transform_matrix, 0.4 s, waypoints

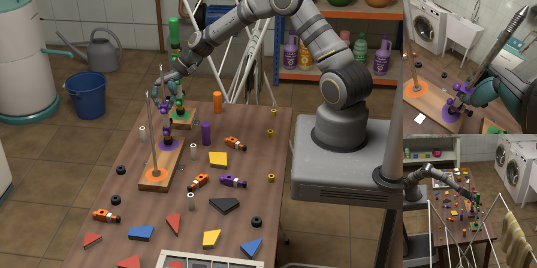R 570 -117 174, 1 36 -93, 100 0 1, 17, tips 12 23 104, 20 53 105, 5 53 106. Base. Camera 158 1237 1069, 18 -79 -58, -98 -19 -4
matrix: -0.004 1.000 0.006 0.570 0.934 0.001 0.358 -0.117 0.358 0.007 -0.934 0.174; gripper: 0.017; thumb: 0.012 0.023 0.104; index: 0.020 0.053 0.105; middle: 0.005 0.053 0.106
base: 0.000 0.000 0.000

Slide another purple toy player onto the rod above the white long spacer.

matrix: -0.004 1.000 0.007 0.571 0.934 0.001 0.358 -0.119 0.358 0.008 -0.934 0.174; gripper: 0.024; thumb: 0.012 0.019 0.105; index: 0.020 0.056 0.105; middle: 0.005 0.056 0.106
